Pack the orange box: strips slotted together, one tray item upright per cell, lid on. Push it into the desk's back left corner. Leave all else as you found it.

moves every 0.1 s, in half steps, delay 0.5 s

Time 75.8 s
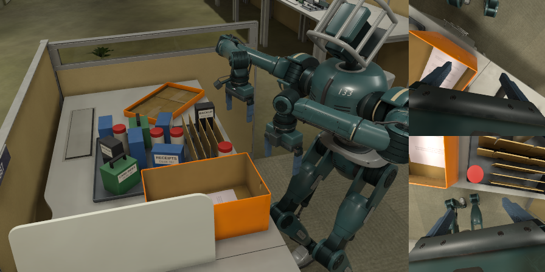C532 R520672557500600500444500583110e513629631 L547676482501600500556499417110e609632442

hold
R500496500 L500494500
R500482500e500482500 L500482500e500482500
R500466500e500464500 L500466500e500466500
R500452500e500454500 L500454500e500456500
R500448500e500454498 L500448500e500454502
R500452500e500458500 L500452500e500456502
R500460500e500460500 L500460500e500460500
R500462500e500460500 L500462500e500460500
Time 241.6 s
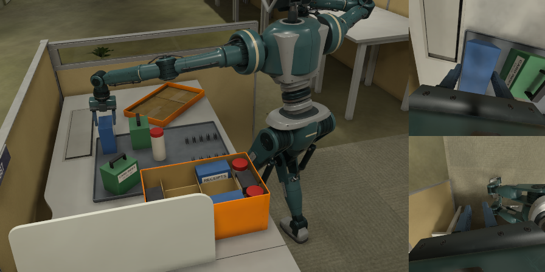C532 R611660720500600500547500412026e685617718 L375706606493600499598507520063e452637595

hold
L500464500
L500426500
L500404498
L502398500
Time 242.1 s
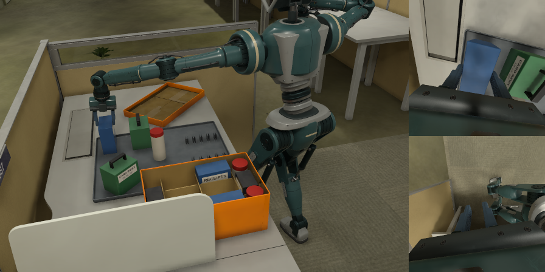C532 R611660720500600500547500412026e685617718 L375706606493600499598507520060e452637595

L504398501500498500500
L506398499500494500500
L515400499500486498500
L525404500503478497500
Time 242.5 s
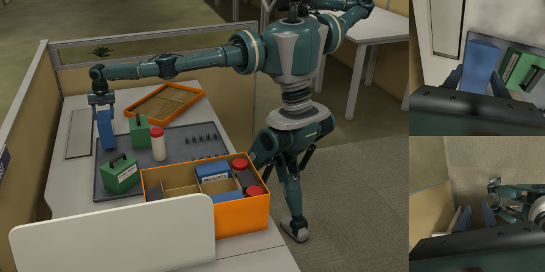C532 R611660720500600500547500412026e685617718 L375696606493600499598507520060e452634593

L542412498503462495505
L559426496506448493500
L569454496508438492500
L573480497509432490500
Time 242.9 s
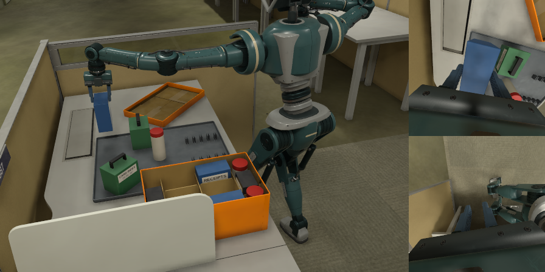C532 R611660720500600500547500412026e685617718 L377671606494600498596507526060e452628591

L573496497507430487500
L572504499507434487500
Re500500500 L560514500506446491500e530522452
L543520500506462493500
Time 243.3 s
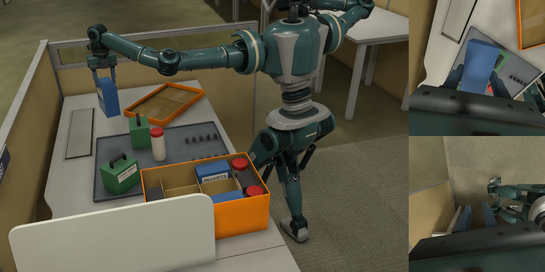C532 R611660720500600500547500412026e685617718 L388655606498600501581501558059e455628582

L522516503503480497500
L508506502500494498500
L501502502
L500500500
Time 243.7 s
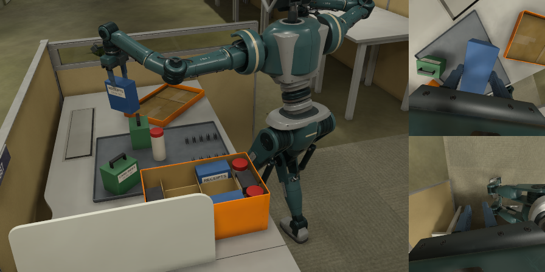C532 R611660720500600500547500412026e685617718 L401655605503600505549494587059e460630573

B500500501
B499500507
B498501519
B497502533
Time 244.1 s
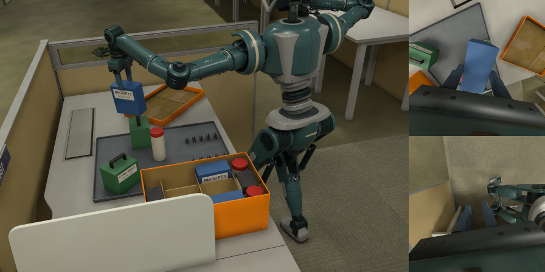C532 R611660720500600500547500412026e685617718 L405658605504600507537492592059e464633568

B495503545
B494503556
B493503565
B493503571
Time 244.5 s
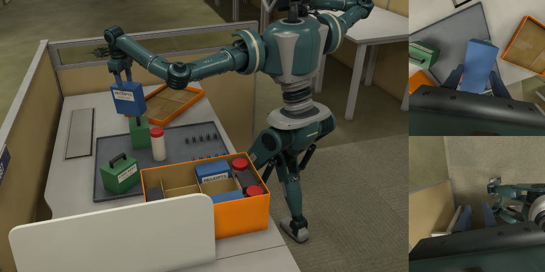C532 R609660720500600500548500412026e684617718 L406658602504600507536492593059e464633567

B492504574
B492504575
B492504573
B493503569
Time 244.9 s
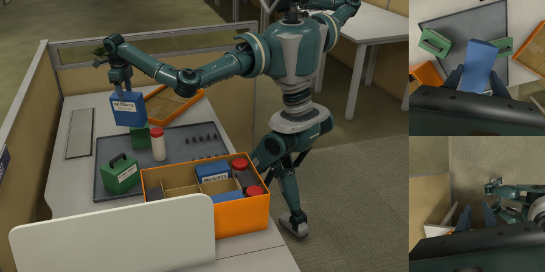C532 R593660720500600500562500422026e666617732 L413658569503600508520492598059e477633543

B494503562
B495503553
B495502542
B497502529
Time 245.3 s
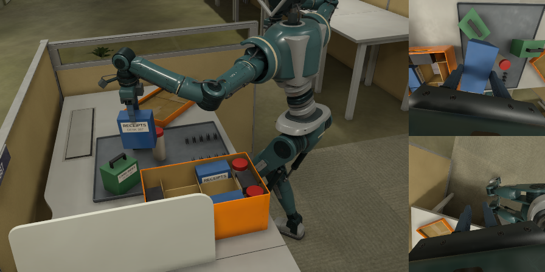C532 R575660717500600500576500436026e648617742 L428658533501600509500491600059e493633524

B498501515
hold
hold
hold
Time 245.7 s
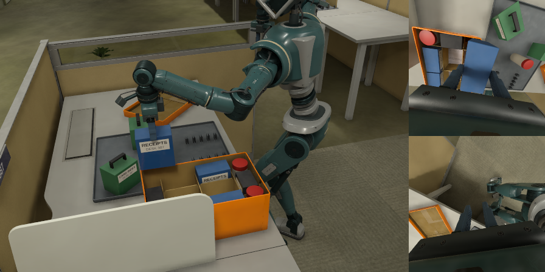C532 R559660711500600500587500451026e622617749 L449658502499600509481491598059e519633503

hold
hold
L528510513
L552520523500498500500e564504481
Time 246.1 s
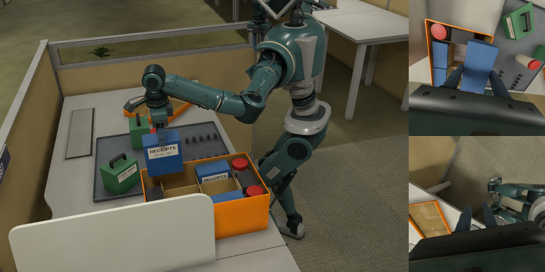C532 R557660709500600500589500454026e619617750 L453658498499600509478491597059e522633501

L558522522e568496482
L547516520e559492487
L528508513e532490493
L511502505500498500500e513490497
Le507488498
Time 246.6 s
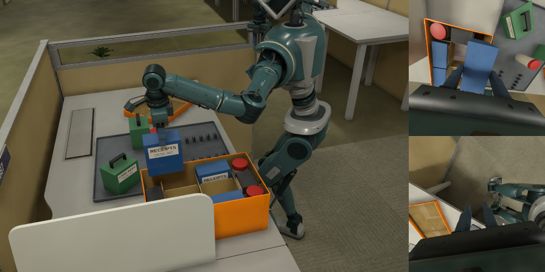C532 R557660709500600500589500454026e619617750 L456660500499600508478492597059e529634499

hold
hold
hold
L497500505e500494498
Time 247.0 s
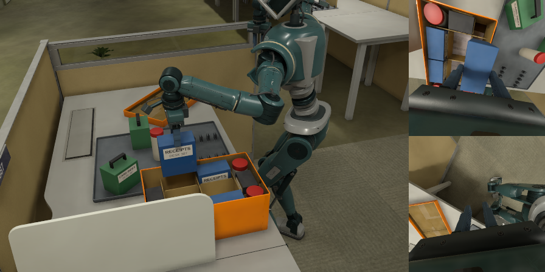C532 R557660709500600500589500454026e619617750 L465663504499600508478492597059e536633497

L494504509500500502500e504486501
L494526507e508484500
L498548501
L500558502
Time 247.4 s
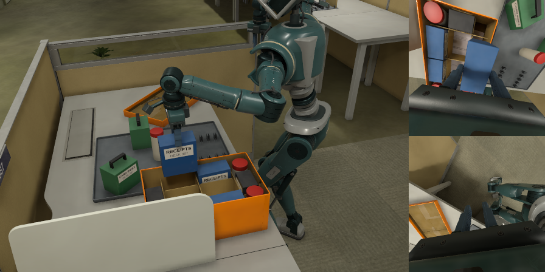C532 R557660709500600500589500454026e619617750 L465663504499600508477492597059e537631497

L500556502
L502546500
L500538500
L500536500
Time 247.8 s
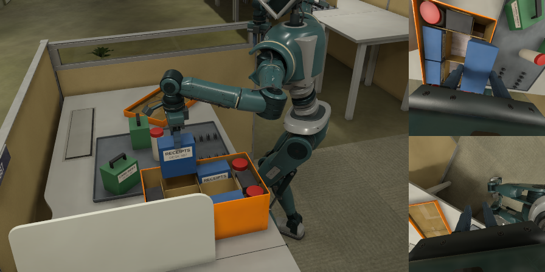C532 R557660709500600500589500454026e619617750 L464667505498600508477492597059e538629497

L500538500
L500546500e502508499
L500554500
L500552502
